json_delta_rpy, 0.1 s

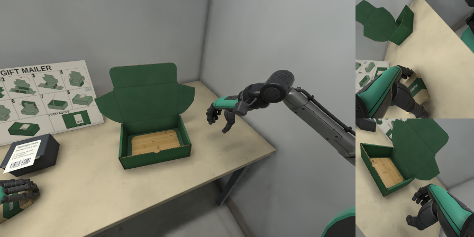R 436 -220 153, -1 0 -100, 87 49 -1, 41, tips 15 19 124, 21 75 125, 4 74 125, -13 76 122, -27 78 109. L 330 454 17, 21 14 -97, -53 85 1, 96, tips 15 12 123, 21 -106 124, 4 -106 126, -13 -107 121, -28 -104 103. Base. Head -10 38. Camera 118 -15 504, 72 -14 -68, -17 -99 1

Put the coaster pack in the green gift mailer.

{"left": {"thumb": {"thumb_x": 0.2, "thumb_y": -2.2, "thumb_z": 0.4}, "index": {"index_x": 0.0, "index_y": 5.0, "index_z": 0.5}, "middle": {"middle_x": 0.0, "middle_y": 3.1, "middle_z": -0.5}, "ring": {"ring_x": 0.2, "ring_y": 3.1, "ring_z": 0.0}, "little": {"little_x": 0.1, "little_y": 2.4, "little_z": 1.3}}}
